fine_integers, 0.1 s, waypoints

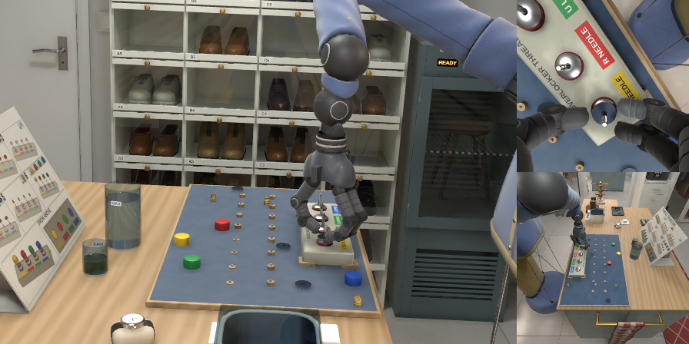R 519 -44 61, 0 0 -100, -80 60 0, 29, tips 0 -27 159, 15 25 160, -15 25 160. Camera 563 1376 610, 6 -96 -29, -100 -8 4
51867,-4417,6080,14046,-28055,2,2902,0,-2699,15876,1517,2454,15997,-1517,2453,16033

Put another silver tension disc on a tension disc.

51926,-4177,6963,14163,-27996,-21,2914,0,-2723,15873,1517,2471,15988,-1517,2469,16025
